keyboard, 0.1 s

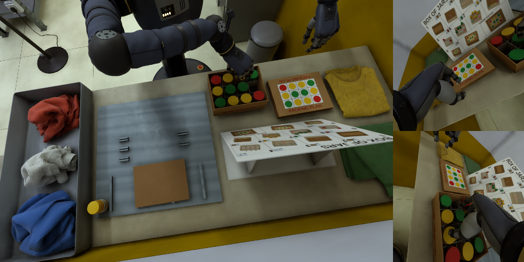R 134 630 417, 3 100 -1, 91 -3 -41, 39, tips 15 9 125, 15 83 126, 7 44 67, -10 41 58, -22 40 54. L 384 580 496, 0 100 0, -16 0 99, 13, tips 15 -27 124, 15 -66 125, 7 -44 74, -10 -40 66, -22 -39 59. Base. Camera 733, -5 96 28, 100 6 0

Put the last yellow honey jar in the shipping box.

R> a17 r1 s16 e1 z4 middle 0 0 2 ring 0 0 2 little 1 -1 2
